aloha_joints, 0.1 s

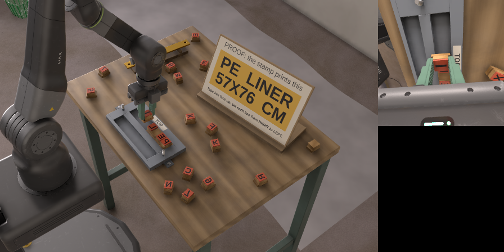R joints -9 31 112 2 45 -82, 395 -8 66, -12 0 -99, 99 0 -12, 26. Torso joints 429. Base. Camera -72 -870 1114, 39 53 -75, 81 -59 0
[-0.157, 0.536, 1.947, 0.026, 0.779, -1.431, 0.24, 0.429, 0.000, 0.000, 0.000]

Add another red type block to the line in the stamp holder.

[-0.157, 0.547, 1.951, 0.026, 0.765, -1.431, 0.12, 0.429, 0.000, 0.000, 0.000]
